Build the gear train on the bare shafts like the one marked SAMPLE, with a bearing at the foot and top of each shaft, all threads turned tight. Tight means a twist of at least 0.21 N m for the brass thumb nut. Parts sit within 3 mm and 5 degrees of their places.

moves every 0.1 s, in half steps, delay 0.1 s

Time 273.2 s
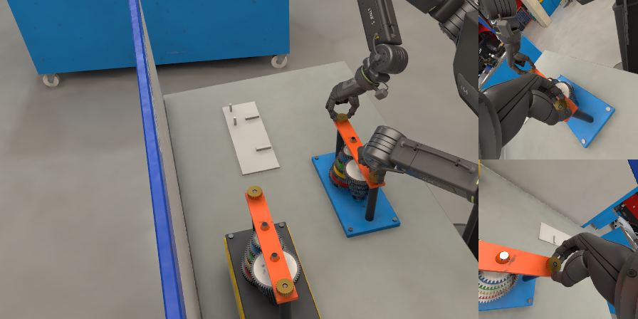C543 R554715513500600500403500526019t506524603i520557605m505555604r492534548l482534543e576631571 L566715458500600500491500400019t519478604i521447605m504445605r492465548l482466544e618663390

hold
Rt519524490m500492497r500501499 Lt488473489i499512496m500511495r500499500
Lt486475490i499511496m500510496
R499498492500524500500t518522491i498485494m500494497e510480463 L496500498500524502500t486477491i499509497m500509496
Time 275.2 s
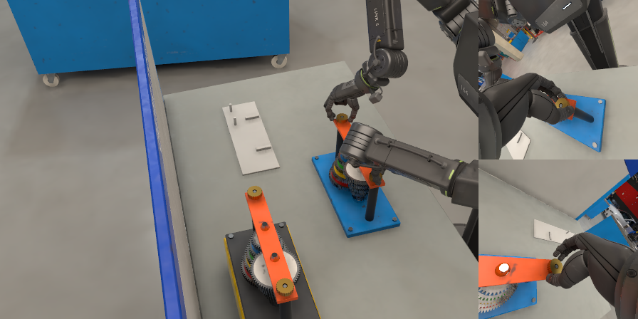C543 R553715512501600500405500530036t513514604i520563605m505564606r492534554l482533549e581622563 L566715458501600501449501414022t524477604i520443605m506441605r492464547l482465543e610663396

R504498504498378502500t498502500i500499500r500500501e481622673 Lt492508501i499492500r500500504l500501503
R502498504498380502500e498622659 Lt493505501m499498501r500503504l501501505
R500498504498386504500e514604626 Li500498500r500502504
R500496504498418504500t499501500 Lr500501504l500501503
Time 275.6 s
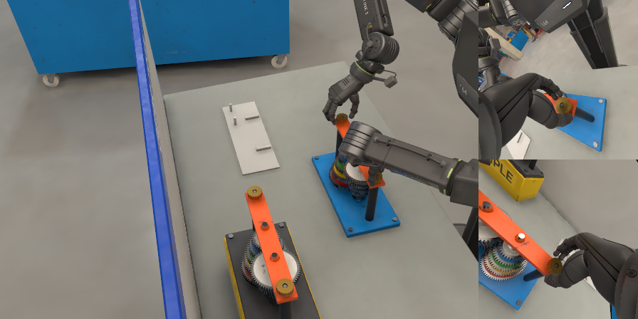C543 R554715512501600501407502463037t513514605i520564605m505564605r492534555l482533550e577639590 L565715458500600500449500414039t515486604i519435605m506434605r492465551l482466546e610663396

Lt499500500i500501501
R500498500498482502500 Ll500500501
Lr500500501
hold
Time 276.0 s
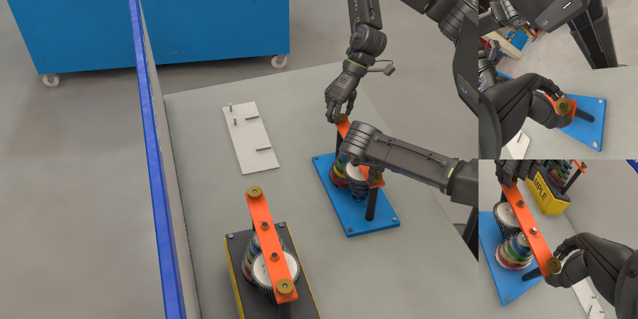C543 R554715512500600500426500433036t512515605i520563605m505564605r492534555l482533550e580647600 L566715458500600500449500414039t513486605i519435606m505435606r492466555l482467549e610663396

hold
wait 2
R504500502 L504498498
hold
hold
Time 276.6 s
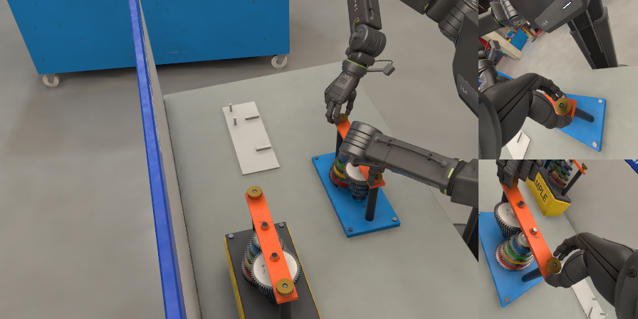C543 R554715512500600500426500432036t512515605i520563605m505564605r492534555l482533550e580647600 L566715458500600500449500414038t513486605i519435606m505435606r492466555l482467550e610663396

R504498500
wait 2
R502498500500504500500t500505500i500495500m500494500
R502498500500508500500m500489500
R502498498500514500500t500505500i500495500m500495500
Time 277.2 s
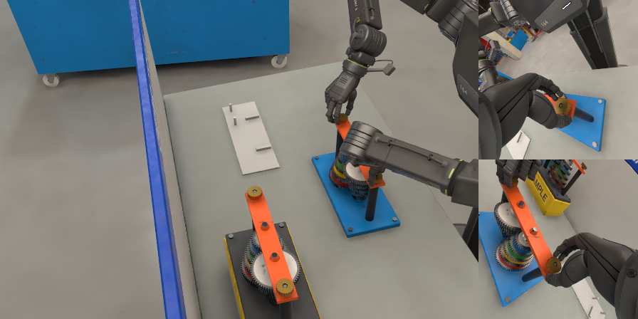C543 R554715513500600500426500433031t512517605i520561605m505561605r492534555l482533550e580647600 L566715458500600500449500414038t513486605i519435606m505435606r492466555l482467550e610663396

R502498498500522500500t500505500i500495500m500495500
R504500500500544500500t500500499i500495500m500500499
R504500500500566500500t502514496i499494498m500492497r500500499
R502500500500582500500t504527490i498488496m499486494r500500497l500500498
